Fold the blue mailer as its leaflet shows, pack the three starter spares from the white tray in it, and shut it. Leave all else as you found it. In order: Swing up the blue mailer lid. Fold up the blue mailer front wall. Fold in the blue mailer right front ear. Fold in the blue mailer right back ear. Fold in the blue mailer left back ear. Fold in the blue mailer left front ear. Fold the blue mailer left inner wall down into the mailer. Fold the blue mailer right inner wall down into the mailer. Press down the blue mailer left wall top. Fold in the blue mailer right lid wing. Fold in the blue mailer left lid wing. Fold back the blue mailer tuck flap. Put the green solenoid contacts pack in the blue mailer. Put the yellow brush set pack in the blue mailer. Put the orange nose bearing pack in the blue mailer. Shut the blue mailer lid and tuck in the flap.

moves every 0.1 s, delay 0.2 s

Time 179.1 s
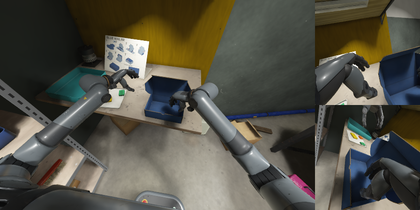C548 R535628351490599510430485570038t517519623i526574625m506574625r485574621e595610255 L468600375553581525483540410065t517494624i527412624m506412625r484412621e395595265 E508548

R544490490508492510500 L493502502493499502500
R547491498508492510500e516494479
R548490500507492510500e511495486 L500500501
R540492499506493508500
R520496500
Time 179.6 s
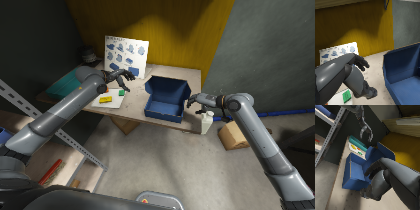C548 R558621346470593523426462556038t517519623i526574625m506574625r485574621e606608239 L464602375550585516483527405065t517494624i527412624m506412625r484412621e393591268 E508548

R504499500500499501500
R499500500500500500500
hold
hold
R500500500
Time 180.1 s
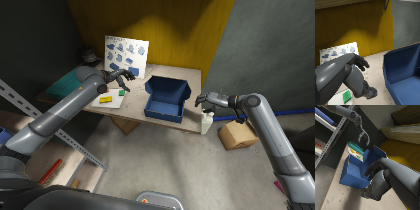C548 R563620346466591525426458552038t517519623i526574625m506574625r485574621e607608238 L464602376550585516483528405065t517494624i527412624m506412625r484412621e393591268 E508548

hold
R499499499 L500499498
R499499498 L500498497
R500499498
hold
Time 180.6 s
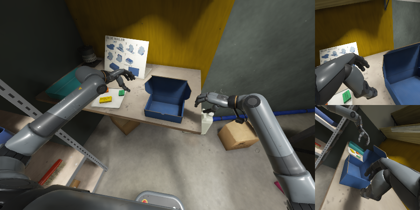C548 R563620346466591525426458552038t517519623i526574625m506574625r485574621e606608238 L464601375550585516483528405065t517494624i527412624m506412625r484412621e393591268 E508548

L500500500
hold
B501500500
B510500500
B524500500
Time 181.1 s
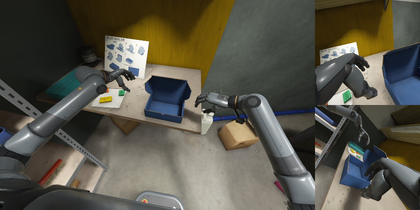C548 R563620346466591525426458552038t517519623i526574625m506574625r485574621e607608238 L464601375550585516483528405065t517494624i527412624m506412625r484412621e393591268 E508548

B535500500
B537500500
B527500500
B512500500
hold
